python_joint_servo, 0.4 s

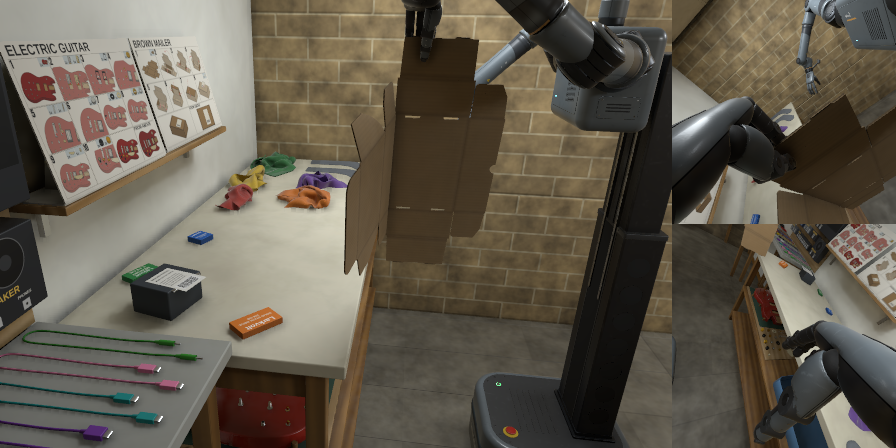R joints 56 119 -98 116 161 -32 -96, 335 -435 1053, 3 5 -100, 64 76 6, 96, tips 17 -13 122, 29 106 124, 6 107 124, -18 107 121. L joints 59 75 -12 65 130 -115 -61, 525 400 1428, 0 -27 -96, 1 96 -27, 0, tips 17 -37 124, 24 -50 125, 6 -52 124, -13 -50 121. Torso joints 861. Base. Camera 559 1445 1465, 12 -92 -37, -99 -14 2
right.servo_j([0.974, 2.079, -1.712, 2.031, 2.805, -0.561, -1.679])
right.gripper.move(0.096)
right.move_thumb(0.017, -0.013, 0.122)
right.move_index(0.029, 0.106, 0.124)
right.move_middle(0.006, 0.107, 0.124)
right.move_ring(-0.018, 0.107, 0.121)
left.servo_j([1.025, 1.309, -0.212, 1.143, 2.263, -2.015, -1.066])
left.gripper.move(0.000)
left.move_thumb(0.017, -0.037, 0.124)
left.move_index(0.024, -0.050, 0.125)
left.move_middle(0.006, -0.052, 0.124)
left.move_ring(-0.013, -0.050, 0.121)
torso.move(0.861)
base.move(0.000, 0.000, 0.000)

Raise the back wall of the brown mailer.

right.servo_j([0.973, 2.060, -1.704, 2.018, 2.793, -0.561, -1.659])
right.move_middle(0.006, 0.108, 0.124)
left.servo_j([1.056, 1.283, -0.230, 1.105, 2.236, -2.026, -1.076])
left.move_thumb(0.020, -0.063, 0.112)
left.move_index(0.022, -0.028, 0.113)
left.move_middle(0.006, -0.050, 0.123)
left.move_ring(-0.013, -0.045, 0.119)
base.move(0.045, 0.000, 0.000)
